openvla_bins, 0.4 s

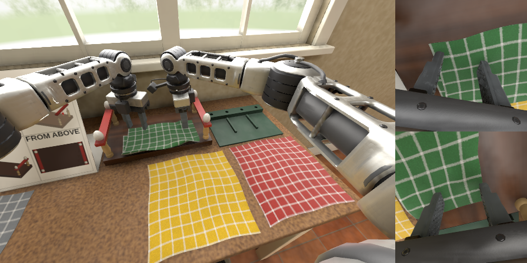R -49 -42 566, 6 73 68, -18 -66 73, 49. L -212 -23 543, 0 74 67, 99 11 -13, 46. Base. Head -18 42. Camera 406, 0 -74 -67

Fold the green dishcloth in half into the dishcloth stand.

135 126 129 128 130 123 113 128 127 131 128 96 99 107 128 128 128 128 128
